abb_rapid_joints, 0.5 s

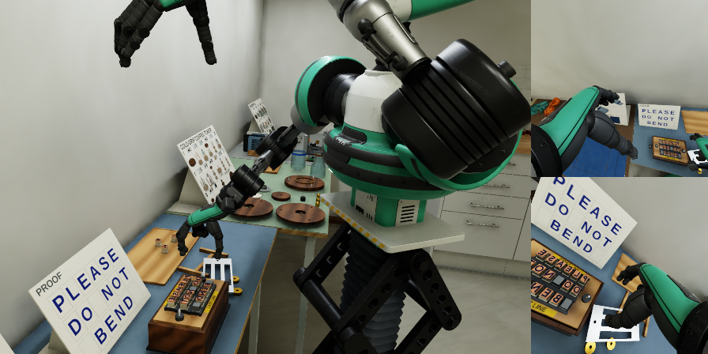R joints 13 51 -49 132 2 -94 89, 351 -192 124, 1 0 -100, 87 -50 1, 72, tips 15 4 124, 24 90 126, 6 90 125, -10 40 66, -21 39 60. L joints 103 43 -56 105 83 -95 68, 453 83 596, 0 -35 -94, -100 0 0, 96, tips 15 12 123, 21 -106 124, 4 -106 125, -13 -107 122, -28 -104 102. Torso joints 347. Base. Camera 524 677 611, -34 -89 -31, -94 34 6
T_ROB_R: MoveAbsJ [12.8,50.6,-49.4,132.1,2.2,-94.2,88.6], vmax, fine, tool0;
T_ROB_R: g_MoveTo 71.8;
T_ROB_R: Set_thumb [15.1,3.7,124.1];
T_ROB_R: Set_index [23.6,90.4,125.7];
T_ROB_R: Set_middle [6.0,90.5,125.3];
T_ROB_R: Set_ring [-9.7,40.4,66.0];
T_ROB_R: Set_little [-21.3,38.9,59.5];
T_ROB_L: MoveAbsJ [102.6,42.7,-55.7,105.1,82.8,-95.0,68.0], vmax, fine, tool0;
T_ROB_L: g_MoveTo 96.0;
T_ROB_L: Set_thumb [15.1,12.0,123.1];
T_ROB_L: Set_index [21.1,-105.7,124.2];
T_ROB_L: Set_middle [4.0,-106.2,125.3];
T_ROB_L: Set_ring [-12.5,-106.9,121.5];
T_ROB_L: Set_little [-28.1,-104.4,102.2];
Set_torso [346.9];
Set_base [0.0,0.0,0.0];

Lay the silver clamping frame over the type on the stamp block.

T_ROB_R: MoveAbsJ [4.0,66.7,-48.4,136.4,1.2,-74.9,90.0], vmax, fine, tool0;
T_ROB_R: g_MoveTo 95.6;
T_ROB_R: Set_thumb [15.1,-8.4,124.1];
T_ROB_R: Set_index [23.7,102.4,125.9];
T_ROB_R: Set_middle [6.0,102.0,125.3];
T_ROB_R: Set_ring [-10.1,40.4,66.0];
T_ROB_R: Set_little [-21.1,38.8,59.8];
Set_base [0.1,0.0,0.0];
